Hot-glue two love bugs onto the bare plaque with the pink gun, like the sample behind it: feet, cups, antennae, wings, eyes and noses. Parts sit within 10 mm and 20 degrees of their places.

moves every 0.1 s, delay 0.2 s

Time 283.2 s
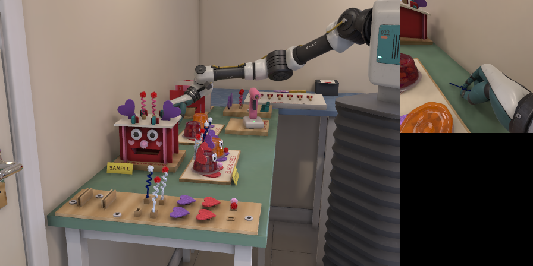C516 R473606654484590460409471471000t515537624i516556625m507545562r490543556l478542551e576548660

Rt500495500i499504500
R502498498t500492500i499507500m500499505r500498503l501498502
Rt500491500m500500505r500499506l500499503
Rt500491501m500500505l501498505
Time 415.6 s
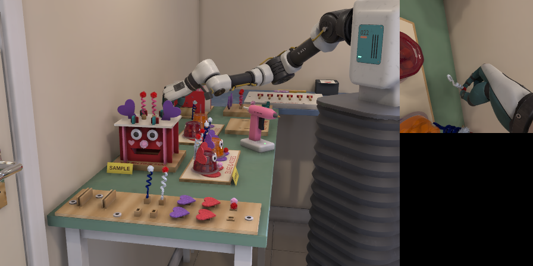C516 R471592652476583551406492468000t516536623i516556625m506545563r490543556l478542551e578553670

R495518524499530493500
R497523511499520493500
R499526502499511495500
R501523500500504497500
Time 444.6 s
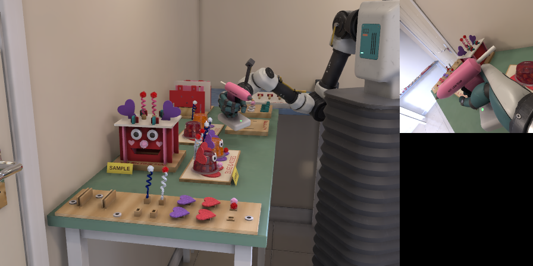C516 R533577590518527405402499481000t512521625i519533601m506534603r491523574l482536598e622589666

R512525500496501500500
R503519500
R500509499
hold
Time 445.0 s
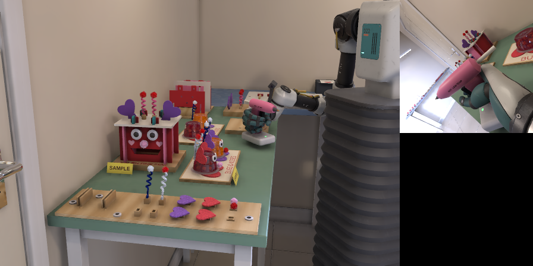C516 R549588590515508401401495485000t512521625i519533601m506534603r491523573l482536598e641588671

hold
hold
hold
Rt500501500r500500496
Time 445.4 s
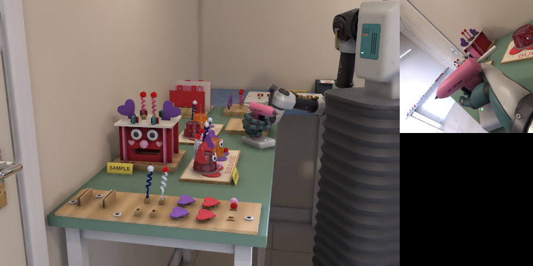C516 R549590590515508401401495485000t512521625i519533601m506534603r491523574l482536598e641588671

Rt499500500r500499500
Rt500498500i500502501m500502501r499501501l499502500
Rt500496500i501504502m500504501r499503501l498503501
Rt501488500i502518513m499519511r498513517l494514506
R500500498t501474499i502533521m499541519r497547540l494539512
R498498510t504472498i501538519m499541518r498559540l496562502
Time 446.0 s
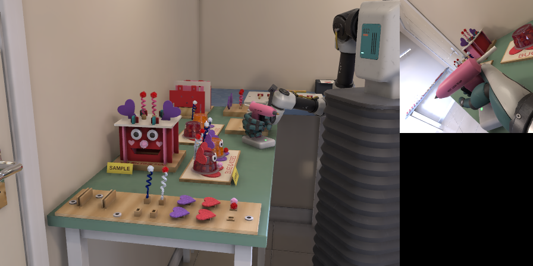C516 R549590590515509402401495484009t512516625i520539606m505541606r490527580l479541601e641588671

R495494530t503480498i500532510m500531508r499549523l500547497
R493491548t501499499i500523503m500519503r500520505l500518496
R490495559505499504500t500510501i500515501m500511502r499510501l499498501
R492493547502500502500t500511501i500509500m500506501r499506501
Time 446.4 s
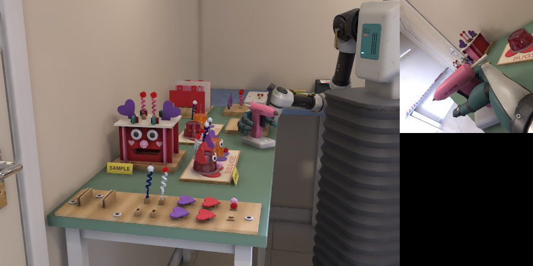C516 R548589597515509402401495484077t515489623i521580625m504583624r488584621l474598605e639585679

R496491524498500499500m500503500r499506501l499498501
R499491504
hold
Rr500501500
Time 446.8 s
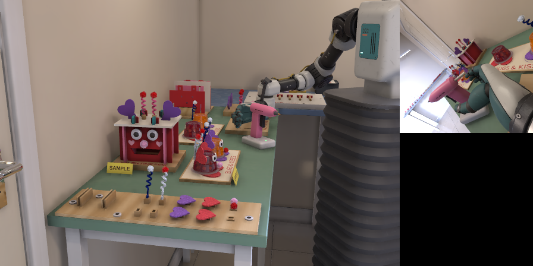C516 R546587612515509402401495484076t515500624i521592625m504592625r487592622l472594607e626563707

Ri500501500
R500499499t500499500i499503500m500495499r500499500
Rt500495500i497507500m500474491r500483497l501492502
Rt500490499i496510499m501460473r501461483l504467500
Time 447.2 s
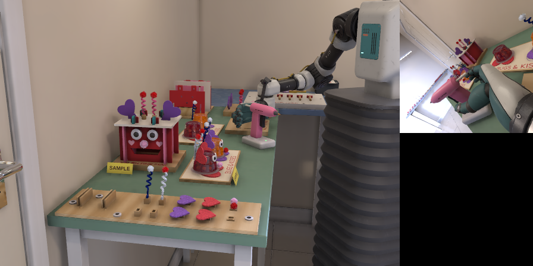C516 R546586612515509402401495484076t515501624i521592625m504592625r487593622l472594607e626563706

Rt500489499i495510499m502462460r502454459l507447480
Ri498506499m499479463r503468450l506457455
Rm501492477r501488465l502481455
Ri499501500m501498493r501498485l500499475
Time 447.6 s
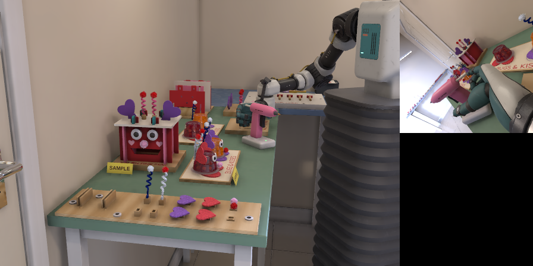C516 R546586612515509402401495484072t515489623i517604624m505548590r489545591l478547597e626563706

Rm501499496r500500496l500502493
R498498500501499499500t500510501i499495501l500501497
R490495514508495493500t500516501i499488501m500500498
R479490530516490488500t499515501i499488501
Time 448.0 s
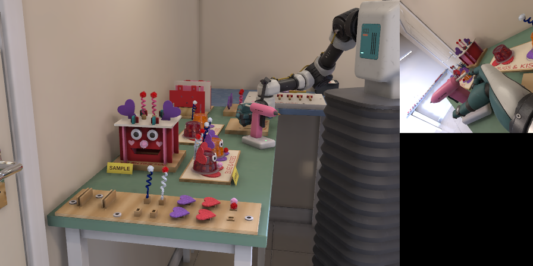C516 R546586612516509402401495484067t515491624i516602625m506543575r490540566l479539561e625563707

R464481547524489484500t500512500i500492499
R452474555529490483500t500513500i500491499
R446475560531494487500t500513500i500490500
R446481560531497493500t500512500i500488500
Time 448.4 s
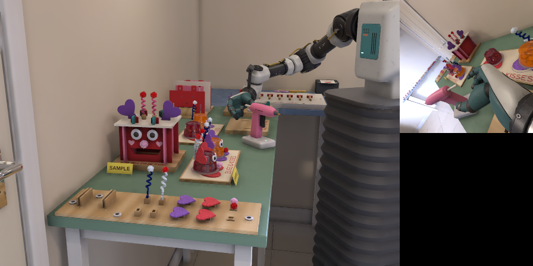C516 R537583625529526408405515474044t515507624i515590626m506543574r490540566l478539560e615548714

R448488561530499498500t500509500i500488500
R449500560532498501500t500508500i500488500
R449512559533497502500t500501500i500494500
R444521545532495507500t501510498i501488498m500500499r500500499l501500499
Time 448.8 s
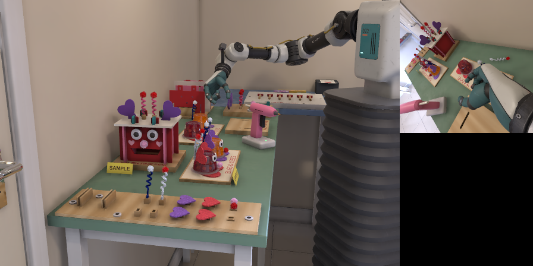C516 R517577649536557427408533480023t515521625i515575625m506544574r490540566l478539560e602540713

R437525525527490513500t500504500i500495500m499500500r501500500l501500500
R431527503522485520500m500500501r500500501
R430526486518482527500t501510497i501490497m500500499r500500499l500500499
R439527478515482528500t499500500i499500500m501500500r499500500l500500501
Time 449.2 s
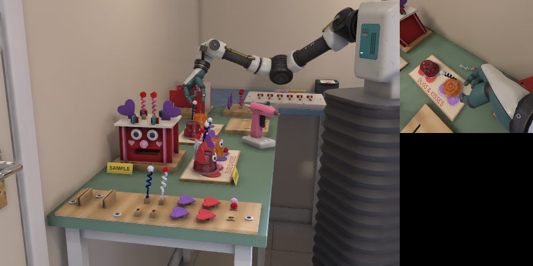C516 R491587667530586459405526483012t515528624i516566625m506543574r490540566l479539559e578556683

R461532478510487521500t499498501
R484535481505493512500t499495502m500500501r500500501l500500501
R498534486
R503524489501499503500i500501500
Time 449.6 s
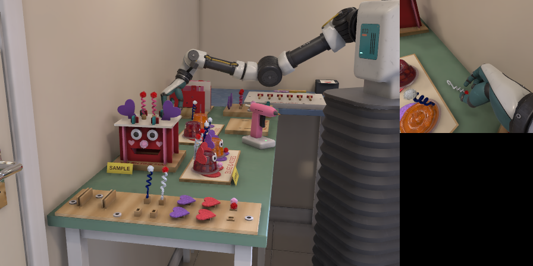C516 R473597662513596475405505469010t515529624i515564625m507543574r490540566l479539560e569554669

R503512494
hold
hold
hold
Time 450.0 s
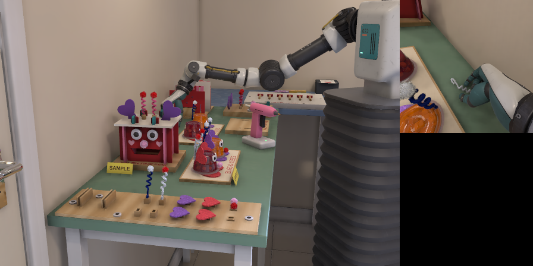C516 R473606659510597476405502468011t515528625i515565625m506543574r490540566l479539560e570558666

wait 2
R500501498t500507500i500495500
R500503497
R500502497t500506500i500495500
Rt500508499i500495500
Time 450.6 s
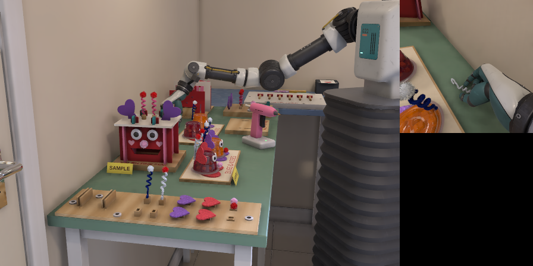C516 R473606659510597476405502468007t515531625i515562626m506543574r490540566l479539560e569557665

Ri501495500
Rt500508499i501494500
Rt500505498i500496498r500500499
R502500499t501510497i501492497m500500498r500500498l500500498
